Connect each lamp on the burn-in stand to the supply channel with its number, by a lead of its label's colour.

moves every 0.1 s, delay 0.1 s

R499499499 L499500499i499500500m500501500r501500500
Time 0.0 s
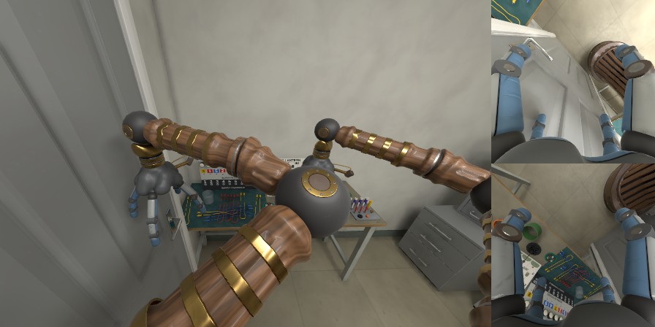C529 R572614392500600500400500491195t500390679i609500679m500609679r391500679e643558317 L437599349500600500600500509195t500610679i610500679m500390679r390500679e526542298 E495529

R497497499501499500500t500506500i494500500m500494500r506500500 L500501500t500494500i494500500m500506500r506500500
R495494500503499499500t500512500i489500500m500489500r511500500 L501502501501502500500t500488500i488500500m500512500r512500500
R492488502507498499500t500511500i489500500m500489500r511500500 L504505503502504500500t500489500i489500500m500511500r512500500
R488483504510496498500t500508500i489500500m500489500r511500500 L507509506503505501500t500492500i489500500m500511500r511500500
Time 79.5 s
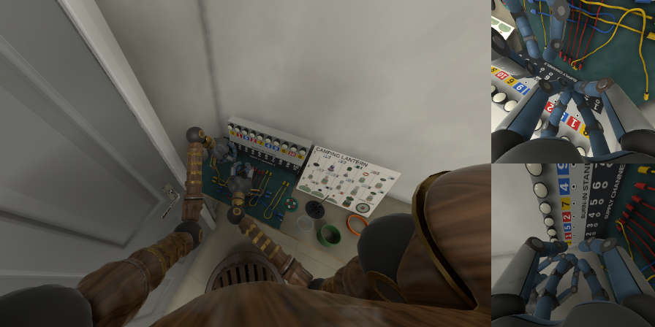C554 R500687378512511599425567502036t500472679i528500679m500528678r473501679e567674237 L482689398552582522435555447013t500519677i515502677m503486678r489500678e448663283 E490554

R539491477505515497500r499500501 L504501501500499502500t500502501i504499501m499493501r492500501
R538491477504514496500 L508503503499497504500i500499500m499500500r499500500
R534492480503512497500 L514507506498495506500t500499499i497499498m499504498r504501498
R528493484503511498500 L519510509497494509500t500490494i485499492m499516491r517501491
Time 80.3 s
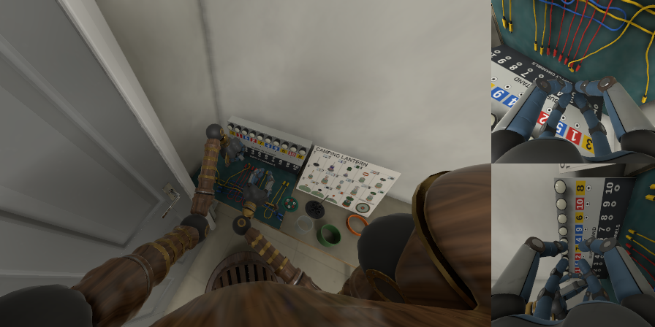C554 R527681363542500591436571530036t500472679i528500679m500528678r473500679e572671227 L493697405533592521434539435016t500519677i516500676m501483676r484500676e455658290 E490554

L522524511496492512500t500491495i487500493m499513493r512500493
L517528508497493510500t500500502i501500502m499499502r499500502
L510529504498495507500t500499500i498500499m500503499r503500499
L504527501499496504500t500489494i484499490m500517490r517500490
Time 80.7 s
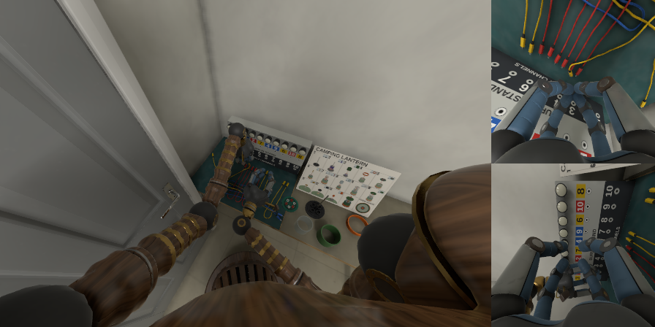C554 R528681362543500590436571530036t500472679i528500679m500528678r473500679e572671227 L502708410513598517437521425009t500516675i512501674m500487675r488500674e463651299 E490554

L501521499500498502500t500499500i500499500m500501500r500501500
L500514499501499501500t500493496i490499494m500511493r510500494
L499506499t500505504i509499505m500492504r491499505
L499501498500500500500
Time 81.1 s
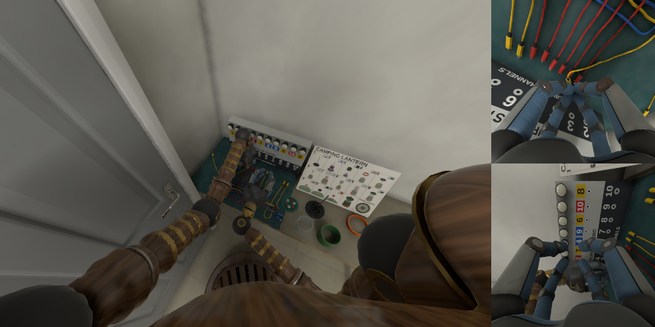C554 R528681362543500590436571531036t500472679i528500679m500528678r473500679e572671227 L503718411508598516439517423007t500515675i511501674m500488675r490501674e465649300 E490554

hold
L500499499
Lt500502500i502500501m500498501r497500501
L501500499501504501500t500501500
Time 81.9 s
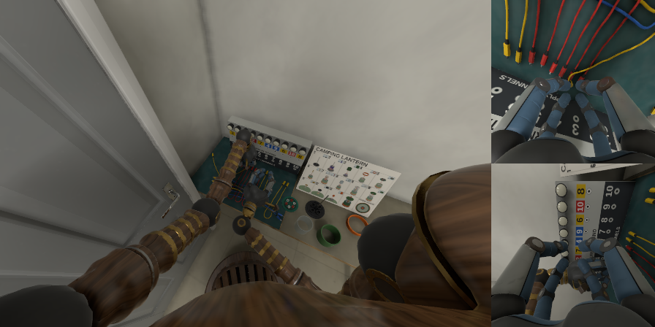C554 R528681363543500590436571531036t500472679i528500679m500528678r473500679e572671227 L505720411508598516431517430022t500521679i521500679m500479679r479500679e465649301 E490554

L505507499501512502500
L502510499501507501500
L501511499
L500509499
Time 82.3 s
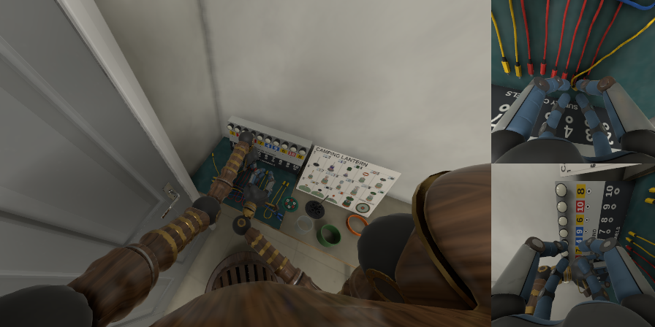C554 R528681362543500590436571531036t500472679i528500679m500528678r473500679e572671227 L507723411507598516418515445023t500521679i522500679m500479679r478500679e465647302 E490554

L500506499500500500500
hold
hold
Lt500497500i498500500m500502500r503500500
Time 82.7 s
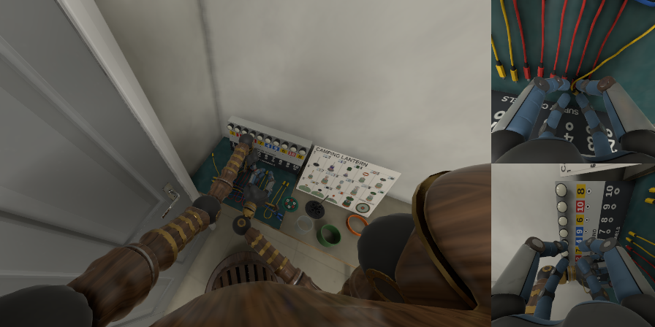C554 R528681362543500590436571531036t500472679i528500679m500528678r473500679e572671227 L507727411507598516418515445023t500521679i522500679m500479679r478500679e465647303 E490554

Lt500495500i496500500m500505500r505500500
Lt500495500i495500500r505500500
Lt500495500i495500500m500505500r505500500
Lt500495500i495500500m500505500r505500500
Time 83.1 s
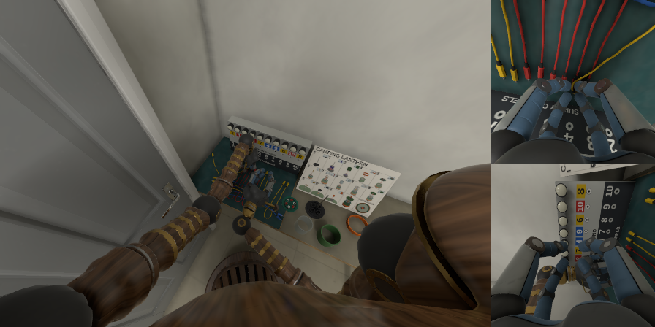C554 R528681362543500590436571531036t500472679i528500679m500528678r473500679e572671227 L507727411507598516418515445014t500516679i518500679m500483679r483500679e465647303 E490554

Lt500495500i495500500m500505500r501500500
Lt500494499i494500499m500506499r500500499
Lt500499500i493500499m500506500
Lt500500499i492500498m500501499
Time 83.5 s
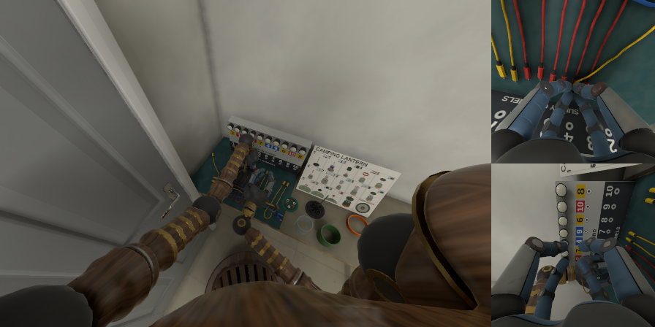C554 R528681363543500590436571531036t500472679i528500679m500528678r473500679e572671227 L507727411507598516418515445004t500512680i515499680m500488679r484500679e465647303 E490554

Lt500495497i493501496m500504497r505500498
Lt500491496i489500494m500508495r509500496
Li490500494
hold
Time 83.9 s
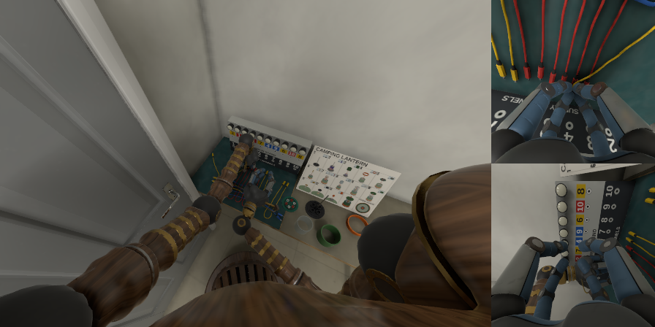C554 R528681363543500590436571531036t500472679i528500679m500528678r473500679e572671227 L507726411507598516418515445002t500511679i514499680m500490678r485500679e465647303 E490554

hold
hold
L498499499
L495497499500501500500
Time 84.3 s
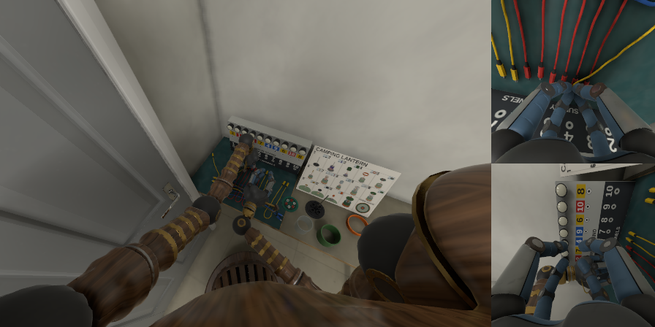C554 R528681363543500590436571531036t500472679i528500679m500528678r473500679e572671227 L507726411507598516418515445001t500511679i514498680m500490679r486500678e465647303 E490554

L489496500499503500500
L484496501499505501500
L479498503498507502500
L477500502498508502500t500493496i489502494m500509495r507500496
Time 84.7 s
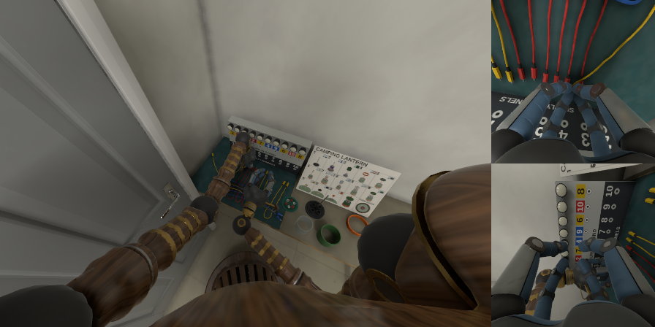C554 R528681363543500590436571531036t500472679i528500679m500528678r473500679e572671227 L502725412507599515415514450001t500510679i513498680m500490679r487500678e463647303 E490554

L476500503498509502500t500492495i488502493m500510494r508500495
L476501502498509502500t500493496i489502494m500509495r506501496
L477502499498509503500t500494497i490502495m500508496r505501498
L479504496498509503500
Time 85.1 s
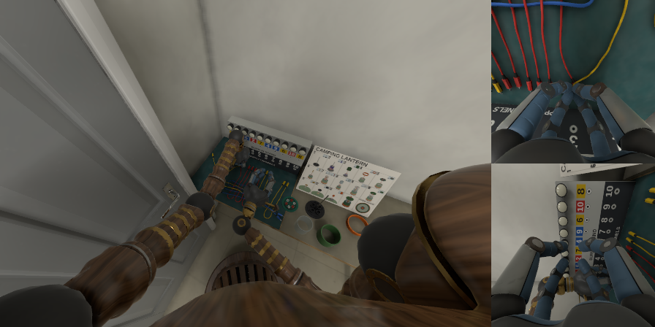C554 R528681363543500590436571531036t500472679i528500679m500528678r473500679e572671227 L492726413506599511408510461002t500511679i513499680m500489679r488500677e459646305 E490554

L481505494498508502500
L482506492498507502500
L484507491498506502500
L486507490498504502500
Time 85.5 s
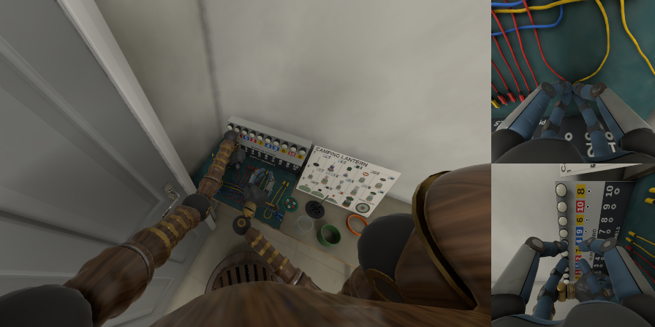C554 R528681363543500590436571531036t500472679i528500679m500528678r473500679e572671227 L484727411504600508404506473004t500511680i514499680m502487680r487501678e455648305 E490554

L491504492t500492496i489501494m497511494r508499496
L495503494t500491495i488501493m497511494r509498495
L497503496t500491495i487501492m497512493r510498494
Lt500490495i486501492m497513493r511498494
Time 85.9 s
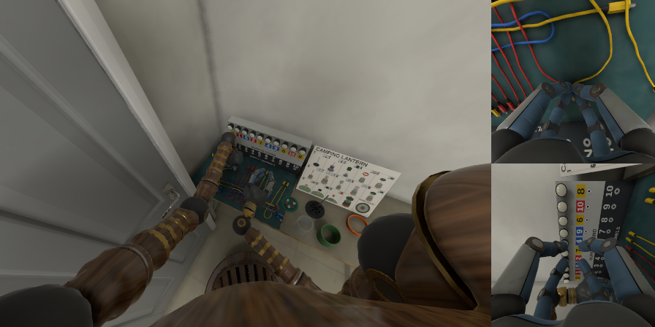C554 R528681363543500590436571531036t500472679i528500679m500528678r473500679e572671227 L481728409504600507403505476001t500510679i513499680m503489679r487502678e453650303 E490554

Lt500490494i485501491m497514492r512498493
Lt500489493i484500490m497515491r513498492
Lt500488493i482500489m497517490r514498492
Lt500487493i481500489m497518490r515498492
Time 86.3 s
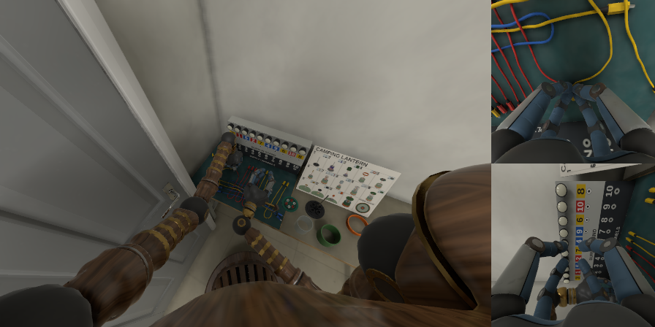C554 R528681363543500590436571531036t500472679i528500679m500528678r473500679e572671227 L481728408503600507403505476001t500510679i513500679m503489678r488502678e453650303 E490554

Lt500487492i480500488m497519489r516498491
Lt500486492i479500487m497520488r517498490
Lt500485491i478500486m497521487r518498489
Lt500484490i477500485m497522486r519498488
Li476500485r520498488
hold
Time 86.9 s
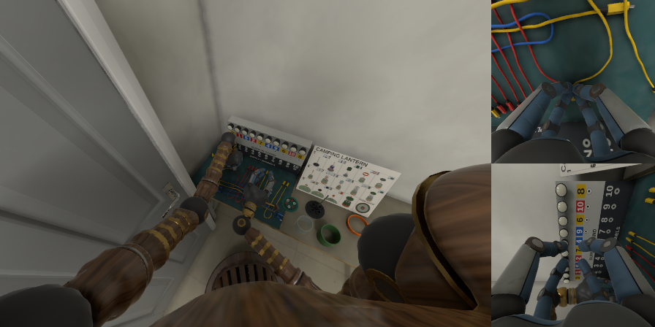C554 R528681363543500590436571531036t500472679i528500679m500528678r473500679e572671227 L481728408503600507403505476000t500510679i512500680m503490678r488502678e453650303 E490554

hold
Lr520498487
hold
hold
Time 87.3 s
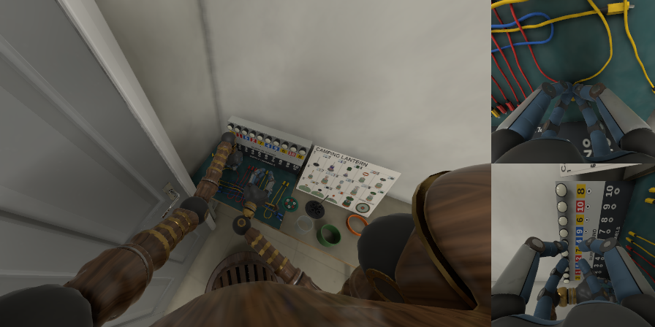C554 R528681363543500590436571531036t500472679i528500679m500528678r473500679e572671227 L481728408503600507403505476000t500510679i512500680m503490678r488502678e453650303 E490554

hold
hold
hold
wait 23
L500500498
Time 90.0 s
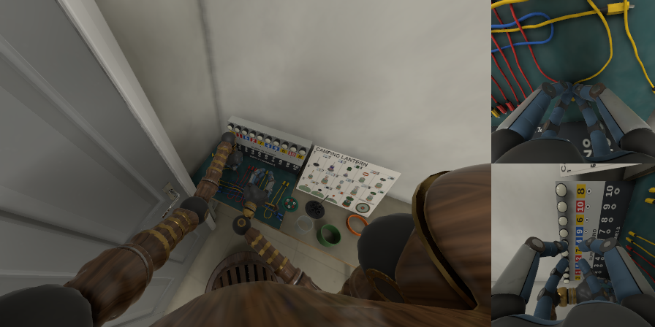C554 R528681363543500590436571531036t500472679i528500679m500528678r473500679e572671227 L481728408503600507403505476000t500510679i512500680m503490678r488502678e453650303 E490554

L500496498
L500491499500500500500
L500486500t500488493i483500489m497516491r513498492
L498486502
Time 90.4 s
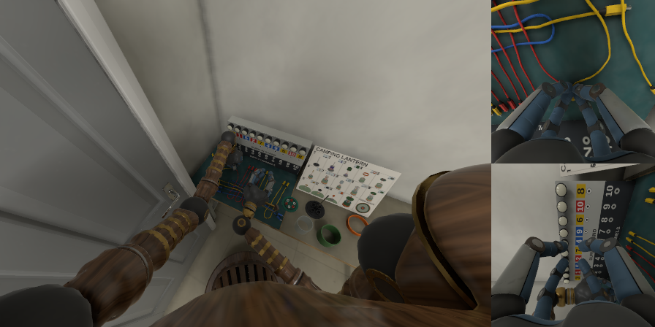C554 R528681362543500590436571531036t500472679i528500679m500528678r473500679e572671227 L481726408503600507403505476000t500510679i512500680m503490678r488502678e453650302 E490554

L495488503
L492492507r514498492
L489495510
L490497508
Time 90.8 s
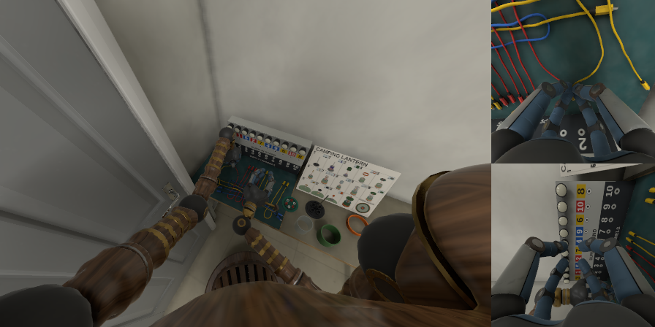C554 R528681362543500590436571531036t500472679i528500679m500528678r473500679e572671227 L478722411503600506403505476000t500510679i513500680m503490679r488502678e452649304 E490554

L493498505
L496499502
hold
hold
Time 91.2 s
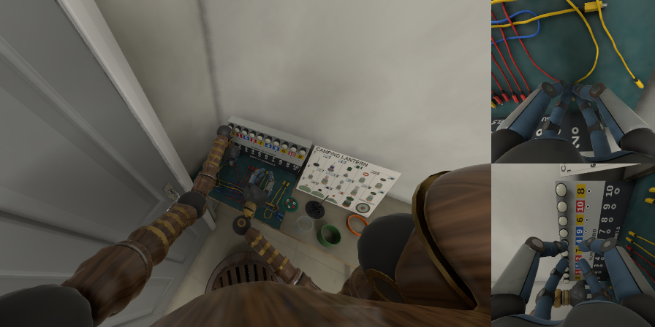C554 R528681362543500590436571531036t500472679i528500679m500528678r473500679e572671227 L476721413503600506403505476000t500510679i513500680m503490679r488502678e451646307 E490554

hold
hold
L499499499
L498499499
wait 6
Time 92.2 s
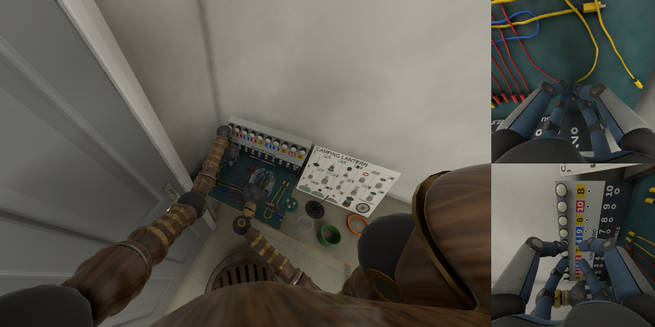C554 R528681362543500590436571531036t500472679i528500679m500528678r473500679e572671227 L475722413503600506403505476000t500510679i512500679m503490679r487502678e451647306 E490554

hold
hold
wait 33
L498501503499500501500
L495503507498500501500
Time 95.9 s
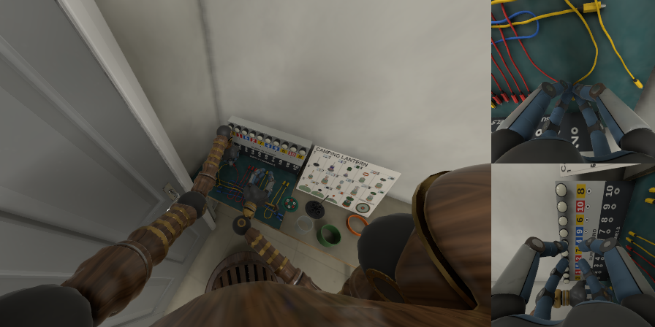C554 R528681362543500590436571531036t500472679i528500679m500528678r473500679e572671227 L475722413503600506403505476000t500510679i512500679m503490679r487502678e451647306 E490554

L493503511497500501500i482500489m497517490r515498491
L491505513497500502500i483500490m497516491r514498492
L491506512498500502500t500487492i480500488m497518489r516498490
L492508508498500501500t500485491i478500486m497520487r518498488
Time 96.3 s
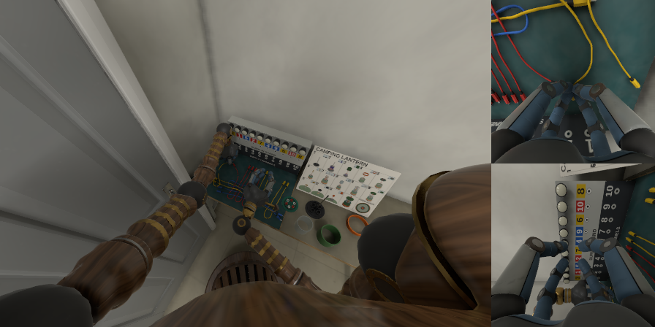C554 R528681362543500590436571531036t500472679i528500679m500528678r473500679e572671227 L472724418501600502403501475000t500510679i512500679m503490678r487502678e452638315 E490554

L494508502t500484490i476500485m497522486r520498487
L496508498
L497508497t500486491i480499487m497519488r517498489
L498505498t500489493i483499490m497515491r513498492
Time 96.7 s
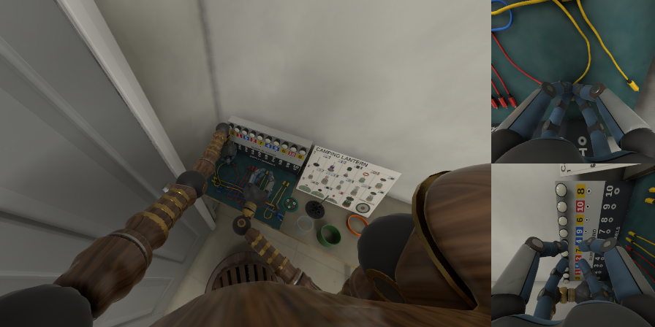C554 R528681362543500590436571531036t500472679i528500679m500528678r473500679e572671227 L470728420500600500403500475000t500510679i512501679m503490678r488502678e452632320 E490554

Lt500496496i491499493m497507495r506498496
Lt500509499i506499498m498492500r493498500
Lt500518500i515499499m497481501r484497501
L500500497t500518500i516499500m497479502r483497502
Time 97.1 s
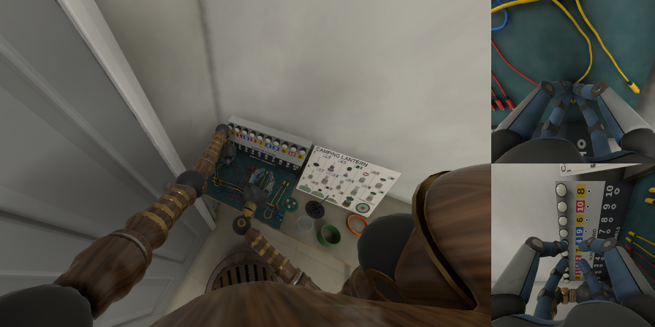C554 R528681362543500590436571531036t500472679i528500679m500528678r473500679e572671227 L469729420500600501403500475002t500512678i514501679m503490677r487503676e452631321 E490554

L500498498m498484502r487498502
Lt500503500i505500501m500494501r495500501
hold
L500498498m500501500
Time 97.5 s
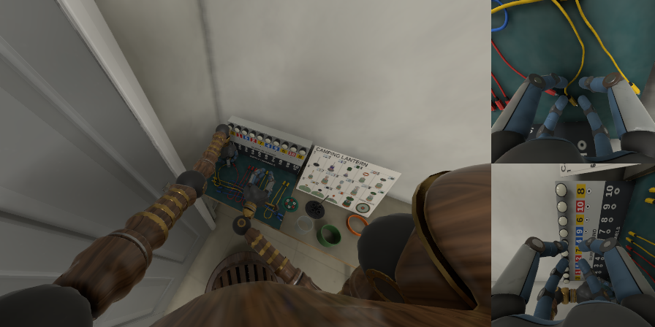C554 R528681362543500590436571531036t500472679i528500679m500528678r473500679e572671227 L469730420500600500403500475040t500530678i529500679m500470679r471500678e452631320 E490554

L500494498
L499490498t500498500i497500500m500502500r502500500
L500486500503500498500i497500499m500502499r502500499
L501483502507500496500t500495497i491500496m500508496r508500496
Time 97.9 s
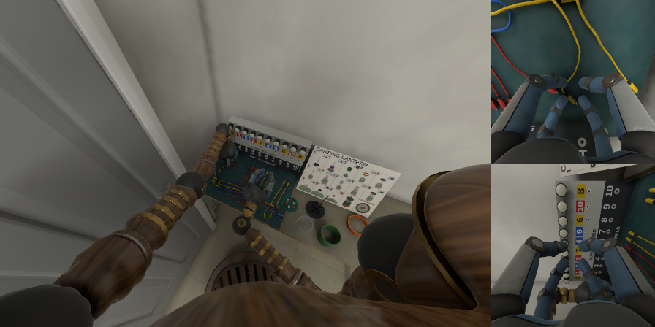C554 R528681362543500590436571531036t500472679i528500679m500528678r473500679e572671227 L469728420500600500403500475038t500529679i529500679m500471679r471500678e452633319 E490554

L502484503510500494500t500496500i496500500m500504500r504500500
L503487504513500492500m500503502r504500502
L503489505515500491500i499500502r500500502e495527471
L503489505514500491500t500496501i496500501m500504501r503500501e497524473
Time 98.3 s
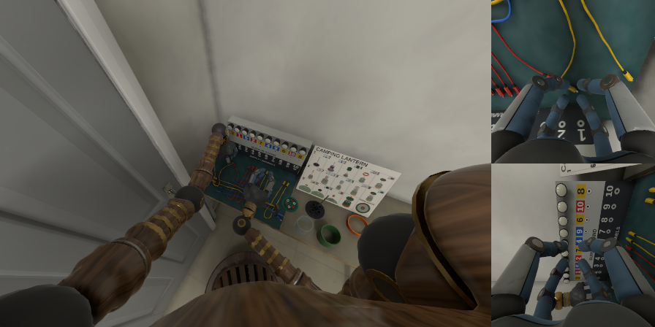C554 R528681362543500590436571531036t500472679i528500679m500528678r473500679e572671227 L471721422508599514404512476028t500524678i523500678m500476678r476500678e449645309 E490554

L503491504512500493500m500504500r504500500e497517480
L502494502508500495500t500498499i497500499m500504498r503500499
L500496501505500497500t500493497i489500495m500511495r511500495
Lt500499500i499500500m500501500r501500500
